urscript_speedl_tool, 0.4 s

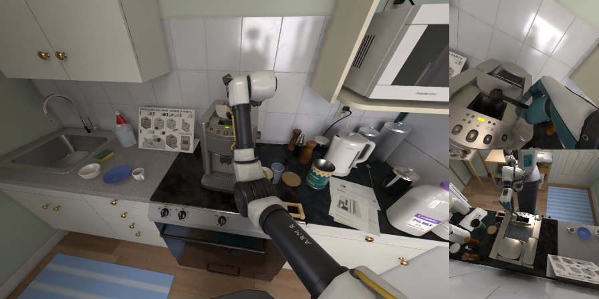R 89 247 611, -14 92 37, 26 -33 91, 3, tips 19 33 125, 16 57 125, 6 45 63, -10 43 56, -22 42 51. Base. Camera 1574, 0 60 80, 100 0 0

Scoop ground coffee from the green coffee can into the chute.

speedl(in_tool([-0.005, 0.012, 0.000, -0.45, -0.12, -0.47]), a=5)
rq_move(255)
set_thumb([-0.002, 0.001, 0.000])
set_index([0.000, 0.000, 0.000])
set_middle([0.000, 0.000, 0.000])
set_ring([0.000, 0.000, 0.000])
set_little([0.000, 0.000, 0.000])
set_base([0.000, 0.000, 0.000])
